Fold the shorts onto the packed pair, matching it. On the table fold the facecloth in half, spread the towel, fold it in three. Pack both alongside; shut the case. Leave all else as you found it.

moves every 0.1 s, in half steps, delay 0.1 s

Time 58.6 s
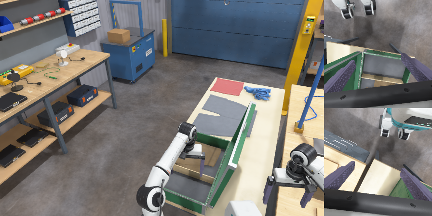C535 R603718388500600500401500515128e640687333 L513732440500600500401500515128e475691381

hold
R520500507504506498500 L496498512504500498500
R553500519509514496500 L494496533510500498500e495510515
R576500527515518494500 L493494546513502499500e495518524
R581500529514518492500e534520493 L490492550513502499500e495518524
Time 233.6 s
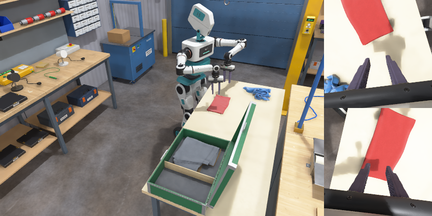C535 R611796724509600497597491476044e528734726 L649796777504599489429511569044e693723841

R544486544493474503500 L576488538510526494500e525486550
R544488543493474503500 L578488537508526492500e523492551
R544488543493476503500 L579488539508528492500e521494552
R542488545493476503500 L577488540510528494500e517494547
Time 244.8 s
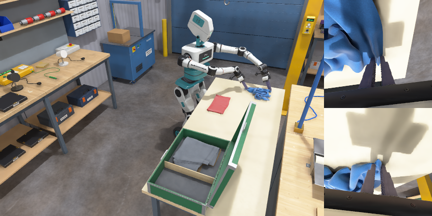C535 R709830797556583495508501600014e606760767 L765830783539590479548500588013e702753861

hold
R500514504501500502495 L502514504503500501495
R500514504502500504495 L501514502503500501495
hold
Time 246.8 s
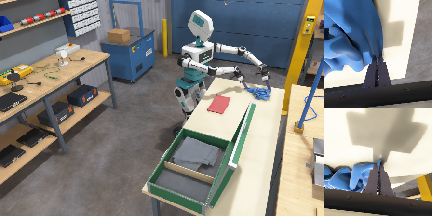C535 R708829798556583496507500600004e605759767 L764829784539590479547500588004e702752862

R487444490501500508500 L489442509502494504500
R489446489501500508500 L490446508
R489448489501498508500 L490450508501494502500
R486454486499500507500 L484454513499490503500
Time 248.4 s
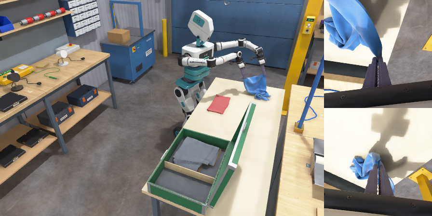C535 R693791783536592487508511599004e601734759 L747791797534592483517512598004e705734881

R481464480494500507500 L476464516495486504500
R489478489 L485478511
hold
hold
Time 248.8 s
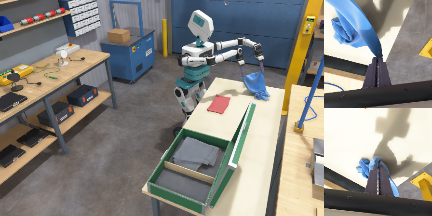C535 R689784779532593484507514599004e600729759 L742783800533593483508515599004e705732884

R499500498
L500500500
R500500500
R499502498498502501500 L501500497 B500500501
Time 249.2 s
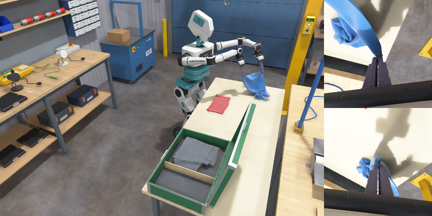C535 R689784779532593484507515599004e600729759 L742783800533593483508515599004e705732884

L500500496 B500500503
R498500496 L498500494 B500500505
R496500495 L497500493 B500500507
R494500492500502500500 L497500486498502501500 B500500509
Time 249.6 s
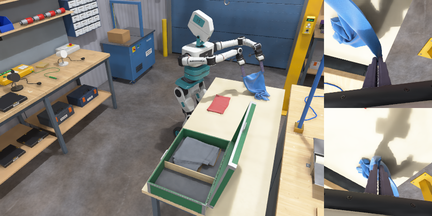C535 R690784780531593483507515599004e601729760 L743783801533593484508515599004e704732884

R493500488500504500500 L495500483 B500500511
R491500484 L494500481500502500500 B500500513
R489500483498504501500 L492500475500504500500 B500500516
R487500479500506500500 L490500472500506500500 B500500517
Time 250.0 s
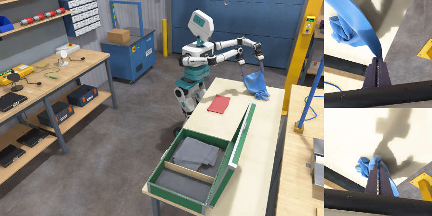C535 R690784781532593484506515599004e602729758 L743784803533593484506515599004e703732886

R486500476500506500500 L491500467500506500500 B500500519
R483500475500506500500e485510478 L488500460500506500500 B500500520
R481500471498506501500e485506480 L487500458500506500500e496492465 B500500521
R481500469498506501500 L486500456500506500500 B500500522
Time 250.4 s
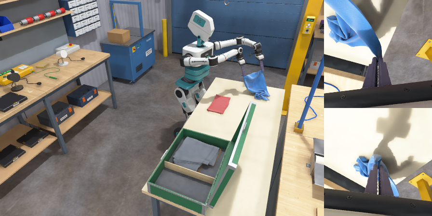C535 R691784783532593484505515599004e605730756 L744784805533593484505515599004e701732887

R480498467500508500500 L486498451498508501500 B500500523
R477500466500508500500 L486500450498508501500 B500500523
R478502463499508503500 L485500448500508500500 B500500523
R478500463499510503500 L484500446500508500500 B500500523
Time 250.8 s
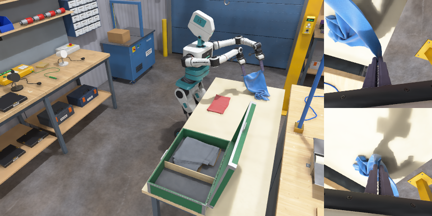C535 R692784783533593485504515599004e607730753 L744784806533593484504515599004e698730887

R477500464500510500500 L485500448499508498500 B500500523
R477500464500508500500 L485500448499508498500 B500500523
R478500463500508500500 L485500448500508500500 B500500522
R479500465498508501500 L485500448498508501500 B500500521
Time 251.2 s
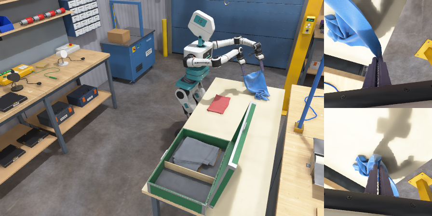C535 R692784784532593485504515599004e610730749 L744783806534593485504515599004e695730886

R479500465498508501500 L486500450498508501500 B500500520
R479500465500508500500 L486498451500508500500 B500500518
R480500467501508502500 L487498453500508500500 B500500517
R481500469501508502500 L489500457499506498500 B500500515
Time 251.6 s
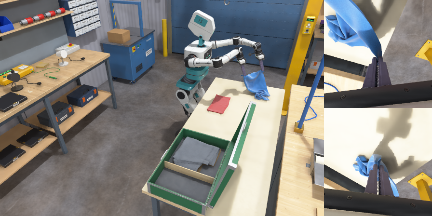C535 R692784783533593484504515599004e612730746 L744783806533593484504515599004e691730884

R483500475498506501500 L489502463499506498500 B500500513
R486500477498506501500 L490500465500506500500 B500500511
R487500479500506500500 L491500467500504500500 B500500509
R488500481500504500500 L491500473500502500500 B500500506
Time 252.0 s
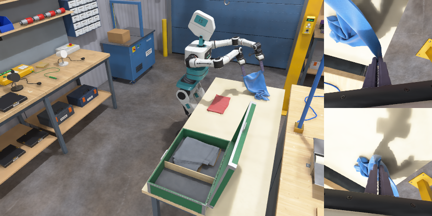C535 R691784782532593484505515599004e613730744 L744783804533593484506515599004e689730882

R491500484 L493500479500502500500 B500500504
R494500490498502501500 L496498484500502500500
R494500492 L497500488500502500500
R495500493500502500500 L499500492
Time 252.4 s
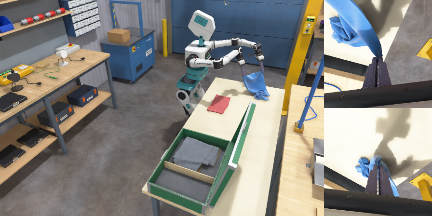C535 R690784780532593484506515599004e613730742 L743783801533593484507515599004e687731879

R498500494500502500500 L498500494
R499500498 L498500496
L499500498
L500500500498500501500
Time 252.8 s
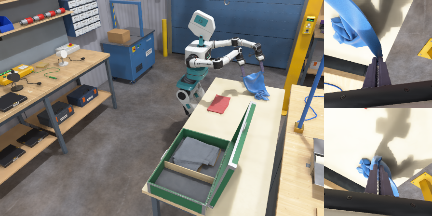C535 R689784779531593483508515599004e612730741 L742784800533593484507515599004e687731878

hold
L500500500500500500500
hold
L500500500
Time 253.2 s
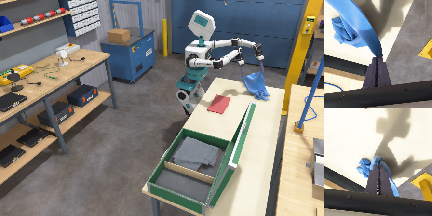C535 R689784779531593483508515599004e612730741 L742784800533593483508515599004e687731878

hold
R500492500e500494500 L501492502e501494502
R500478500e500478500 L500478500e501478502
R500464500e500462500 L500462500e500462500
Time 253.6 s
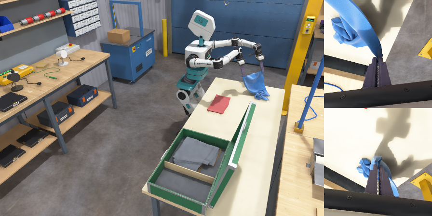C535 R689783779531593483508515599004e612729741 L742783800533593483508515599004e687730878

R500452500e500454500 L500452500e500454500
R500446500e499450503 L500446500e499450498
R500448500e498452501 L500448500e499452498
R500454500e500456500 L500454500e500456500
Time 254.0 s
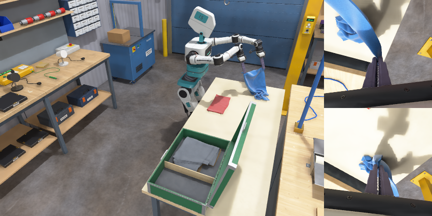C535 R689773779532593483508515599004e612720741 L742773800533593483508515599004e687721878

R500460500e500458500 L500460500e501458502
R500470500e499462498 L500470500e502462504
R500484500e499478498 L500486500
hold
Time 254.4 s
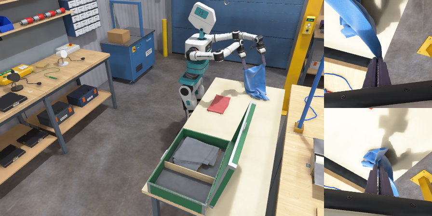C535 R689764779532593483508515599004e612710741 L742764800533593483508515599004e687711878

hold
hold
hold
hold
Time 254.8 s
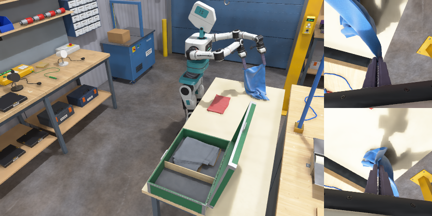C535 R689764779532593483508515599004e612710741 L742764800533593483508515599004e687711878

R500500500
hold
hold
hold
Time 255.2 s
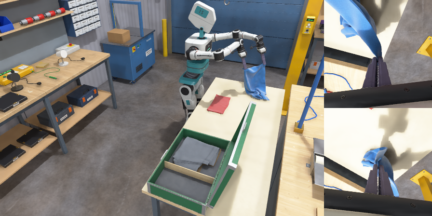C535 R689764779531593483508515599004e612710741 L742764800533593483508515599004e687711878

hold
R499496498 L498496501498498501500
R498478490 L491478504496490502500
R497460482497498499500 L482460509493482503500
R498452479 L477452512491480504500
R497450477497498499500 L479450513491478504500
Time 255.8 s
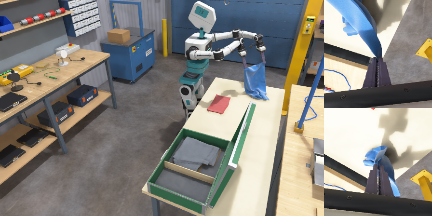C535 R689760777532593483507516599004e611708740 L740759801533593483501518598004e687708880

R497450477497498499500 L481452512491478504500
R497450477497498497500 L480452510491478504500
R499452477 L479452511491480504500
R500452478497498499500 L479450511492480501500
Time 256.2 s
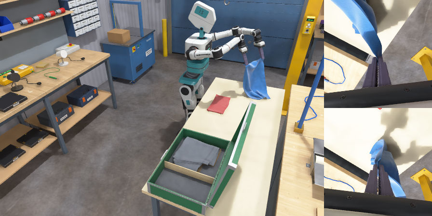C535 R688749772533593482506517598004e608703739 L736749803534592482485525596004e687703884

R498452479497498499500 L479452513493478503500
R497450477497498497500 L479452511491478504500
R497452477497498497500 L479452511491478504500
R498452479 L480452510491480504500
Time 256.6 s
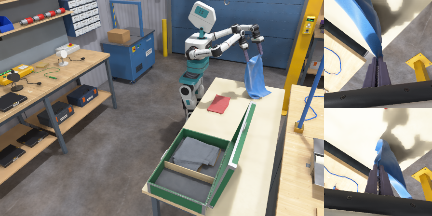C535 R688738768535592481505518598004e606699739 L731738806535592481470530590004e685698887

R500452485 L482452509493482503500
R503452492 L483454511494486502500
R504454494 L482452509494488502500
R504452494497500499500 L485452511496488502500
